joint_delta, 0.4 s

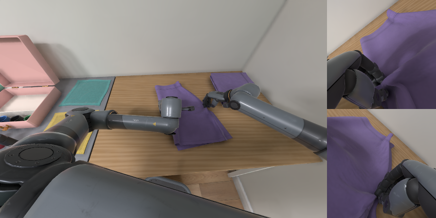R joints 47 66 -58 110 72 -42 14, 584 -135 16, -4 12 -99, 74 67 5, 0, tips 16 52 117, 24 55 122, 6 56 122, -13 56 121. L joints 40 43 -66 128 16 -108 104, 474 84 20, 2 0 -100, -89 -46 -2, 3, tips 16 -40 121, 25 -59 124, 6 -61 125, -13 -55 121. Torso joints 551. Base. Head 14 52. Camera 122 18 519, 60 15 -79, 24 -97 0

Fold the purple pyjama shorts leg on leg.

R502502502502504496501500t505519489i498482492m500491498r500497500 L500499503502506497498497t506469483i498522490m500514494r500502500 B500500500 E500500
